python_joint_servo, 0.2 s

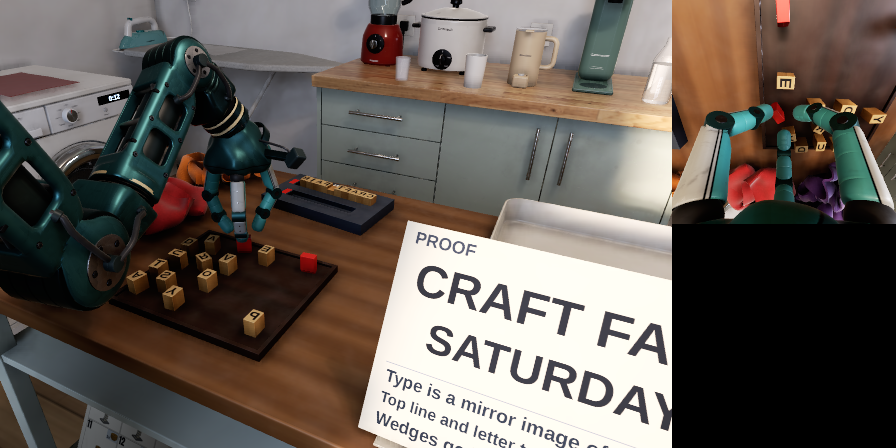R joints -13 20 106 -24 -95 -151, 508 54 59, -4 -1 -100, -90 44 3, 30, tips 0 -24 152, 19 11 152, -21 12 153. Torso joints 689. Base. Camera 1 -355 406, 79 39 -47, 45 -89 2
arm.servo_j([-0.230, 0.354, 1.847, -0.420, -1.657, -2.627])
arm.gripper.move(0.030)
arm.move_thumb(0.000, -0.024, 0.152)
arm.move_index(0.019, 0.011, 0.152)
arm.move_middle(-0.021, 0.012, 0.153)
torso.move(0.689)
base.move(0.000, 0.000, 0.000)

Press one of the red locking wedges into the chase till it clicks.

arm.servo_j([-0.192, 0.361, 1.913, -0.422, -1.750, -2.430])
arm.gripper.move(0.032)
arm.move_index(0.020, 0.012, 0.152)
